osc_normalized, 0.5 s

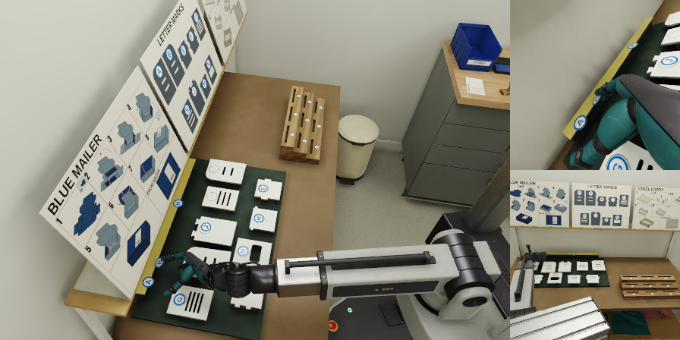R 799 -184 95, 91 10 -41, 4 -99 -14, 93, tips 15 -10 122, 24 104 119, 6 105 123, -8 32 78, -18 32 70. Base. Camera 676 371 1139, -14 -65 -75, -98 18 3

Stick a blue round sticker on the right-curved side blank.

[-0.375, -0.059, -0.047, 0.029, 0.382, 0.012, -1.00, 0.000, 0.000, 0.000, 0.000, 0.000, 0.000, 0.000, 0.000, 0.000, 0.000, 0.000, 0.000, 0.000, 0.000, 0.000, 0.000, 0.000, 0.000]
